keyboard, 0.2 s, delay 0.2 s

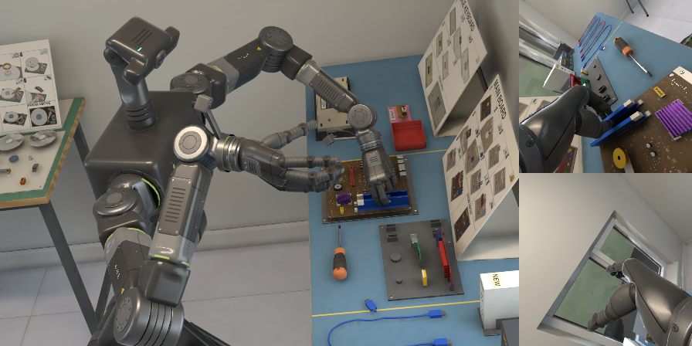R -21 783 1127, 97 -1 26, 26 5 -96, 96, tips 15 -12 123, 21 106 124, 4 106 125, -13 107 122, -28 104 102. L 102 1384 1709, 20 98 -2, 1 2 100, 2, tips 15 -38 124, 24 -55 126, 6 -55 125, -10 -43 56, -22 -42 51. Base. Camera 1435, -10 59 80, 99 16 0

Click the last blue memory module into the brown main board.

R> a2 L> a1 f5 s1 x2 thumb 1 -4 -4 index -1 3 -2 middle 0 2 -2
